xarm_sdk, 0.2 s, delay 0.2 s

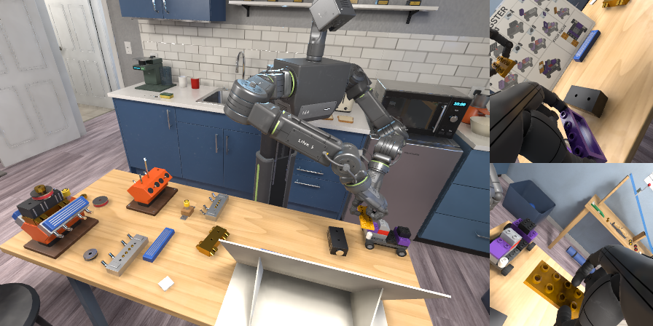R 559 -178 1042, 0 0 -100, 70 71 0, 17, tips 14 19 91, 14 58 92, 5 38 53, -9 35 47, -18 35 43. L 448 -41 972, 0 0 -100, -37 93 0, 39, tips 13 -5 105, 13 -77 106, 5 -38 53, -8 -36 47, -19 -35 43. Base. Camera 838 -730 1508, -75 42 -51, 47 88 4
right.set_servo_cartesian([559.4, -178.2, 1041.6, -179.8, 0.1, 135.4])
right.set_gripper_position(174)
right.move_thumb(14.0, 18.7, 91.1)
right.move_index(14.1, 58.0, 91.9)
right.move_middle(5.5, 37.7, 52.8)
right.move_ring(-8.8, 35.3, 47.3)
right.move_little(-18.0, 34.6, 43.1)
left.set_servo_cartesian([447.6, -40.7, 972.2, -179.9, 0.0, -158.3])
left.set_gripper_position(415)
left.move_thumb(12.9, -5.4, 104.6)
left.move_index(12.7, -76.9, 105.8)
left.move_middle(5.2, -37.9, 53.1)
left.move_ring(-8.4, -36.1, 46.9)
left.move_little(-18.7, -35.1, 42.6)
base.move(0.0, 0.0, 0.0)

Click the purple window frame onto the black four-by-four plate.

right.set_servo_cartesian([560.0, -180.8, 1040.7, -180.0, -0.1, 135.4])
right.set_gripper_position(14)
right.move_thumb(14.0, 25.5, 88.2)
right.move_index(15.4, 50.5, 89.2)
right.move_ring(-9.0, 35.5, 47.0)
right.move_little(-17.7, 34.6, 43.2)
left.set_servo_cartesian([448.3, -43.2, 971.8, -180.1, 0.1, -158.3])
left.set_gripper_position(254)
left.move_thumb(13.5, -17.0, 104.3)
left.move_index(13.3, -65.4, 106.5)
left.move_middle(5.2, -37.4, 53.7)
left.move_ring(-8.5, -35.8, 47.0)
left.move_little(-18.4, -35.1, 42.6)
base.move(0.0, -0.3, -0.1)
